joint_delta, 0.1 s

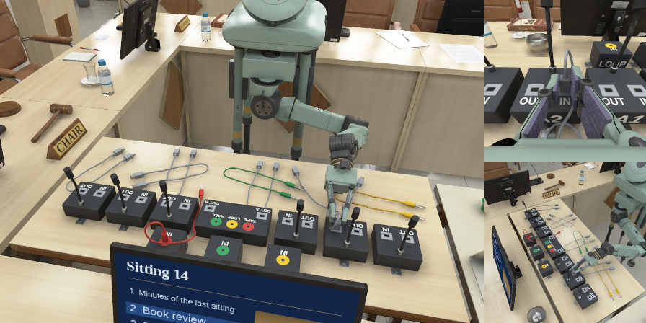R joints -87 80 69 107 118 44 -24, 841 283 77, 95 -1 -32, -1 -100 1, 17. Torso joints 432. Base. Camera 1645 162 827, -79 -14 -60, -19 98 1

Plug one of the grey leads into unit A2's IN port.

R503502500496501500500515 B500500500
